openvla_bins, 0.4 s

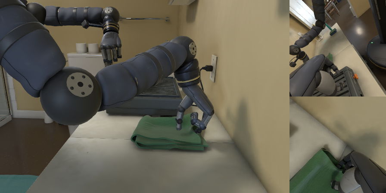R 122 92 645, -35 89 29, 93 35 6, 19, tips 15 23 124, 15 71 125, 6 43 74, -10 40 66, -21 39 59. L -137 -109 868, 6 97 25, -4 -25 97, 11, tips 15 -28 124, 15 -66 126, 6 -43 74, -10 -41 66, -21 -39 59. Camera 314, 1 -96 -29

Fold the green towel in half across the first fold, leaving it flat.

130 133 113 128 128 128 49 128 128 128 128 128 128 128 128 128 128 128 128 128 128 128 128 128 128 128 128 128 31 128 128 128 128 128 128 128 128 128 128 128 128 128 128 128
